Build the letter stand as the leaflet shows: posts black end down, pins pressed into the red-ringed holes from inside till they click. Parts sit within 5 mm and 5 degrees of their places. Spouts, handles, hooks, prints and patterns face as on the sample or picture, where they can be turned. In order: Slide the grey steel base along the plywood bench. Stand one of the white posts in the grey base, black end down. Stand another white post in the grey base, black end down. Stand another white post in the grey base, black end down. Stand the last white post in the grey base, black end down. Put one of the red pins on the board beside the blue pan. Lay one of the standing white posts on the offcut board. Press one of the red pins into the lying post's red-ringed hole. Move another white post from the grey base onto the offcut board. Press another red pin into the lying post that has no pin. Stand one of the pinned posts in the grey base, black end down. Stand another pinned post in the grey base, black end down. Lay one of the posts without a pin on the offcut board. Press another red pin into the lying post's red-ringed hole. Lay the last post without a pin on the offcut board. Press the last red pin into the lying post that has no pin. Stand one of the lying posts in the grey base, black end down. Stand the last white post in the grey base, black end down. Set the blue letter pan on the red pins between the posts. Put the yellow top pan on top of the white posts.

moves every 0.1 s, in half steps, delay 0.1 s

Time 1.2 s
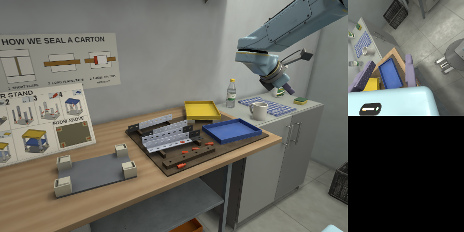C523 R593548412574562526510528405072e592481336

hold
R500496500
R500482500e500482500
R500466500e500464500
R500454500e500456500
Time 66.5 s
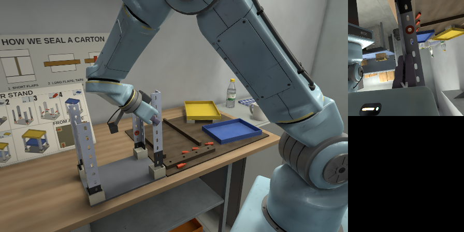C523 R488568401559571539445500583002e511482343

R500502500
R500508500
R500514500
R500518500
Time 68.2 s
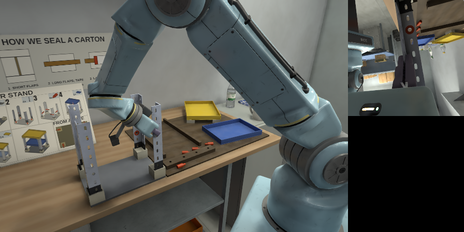C523 R488578401559571540444500583002e505487343

hold
hold
R502514502
R502506502
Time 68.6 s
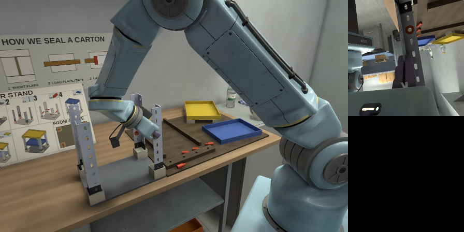C523 R488579401559571540444500583002e504488343

R502504502
hold
hold
R500500500500500500500
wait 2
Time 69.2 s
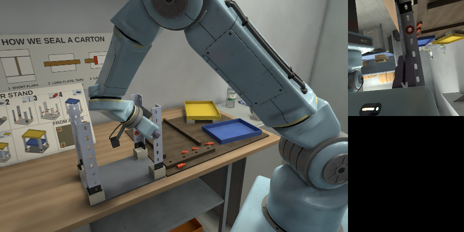C523 R488579401559571540444500583002e505488343

R498500500
R500498500
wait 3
R500500500500500500512
hold
hold
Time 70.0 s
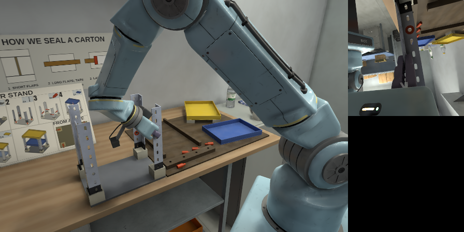C523 R488579401559571540444500583014e505488343

hold
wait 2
R500502500
R496502501
R486496498
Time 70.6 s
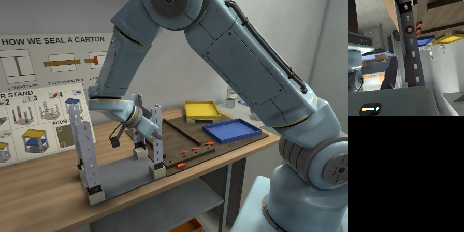C523 R488579401559571540444500583018e505488343

R475484492498502500500
R465464485496502501500
R463446479494502501500
R469428482488504502500
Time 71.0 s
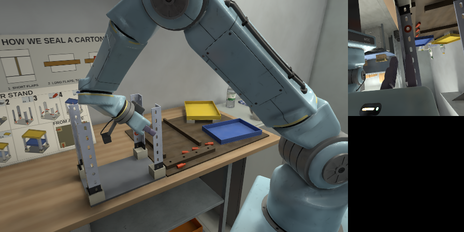C523 R482574399559572538445502583018e505488343

R476412491482508503500
R493410507477510507500
R509420517475510510500
R527436532474510516500
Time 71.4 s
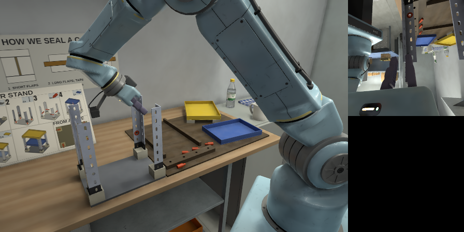C523 R478555398558578524449512585018e511482346

R541458545475510520500
R553482555477510524500
R559502560479508525500
R566518563482508527500
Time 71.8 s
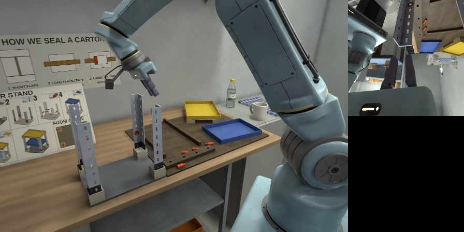C523 R490548410543590503453520586018e524474358

R568530563484508527500
R566538561488506526500
R564544561490506528500
R564548561490508528500
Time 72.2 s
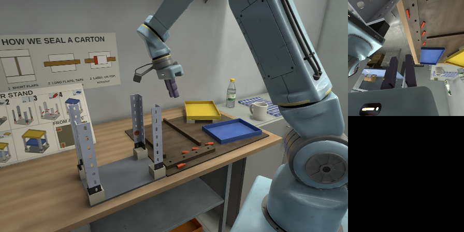C523 R504556424524597491453520586018e532471367

R563552559492508525500
R561556558494508525500
R561560556496508527500
R560564554498510527500
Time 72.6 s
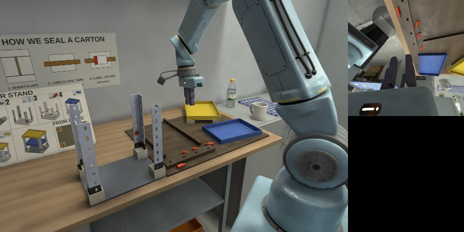C523 R516567435506599485455516588018e536472376

R558564552498510527500
R554566551498512527500
R554570549500514528500
R549572545500518528500
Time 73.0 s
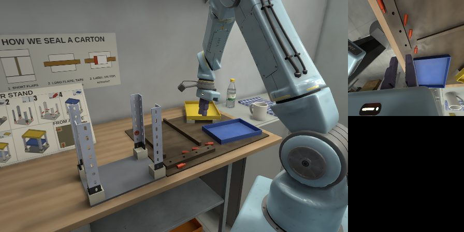C523 R529582446485597484460509591018e541477392

R544574538500520528500
R537576533502522526500
R528570524504524524500
R518566513501522518500
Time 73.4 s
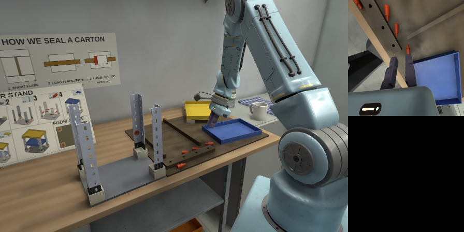C523 R538598454463592488473501596018e550485409

R509558509500516514500
R503542504501510508500
R502526500
R500512498500502502500
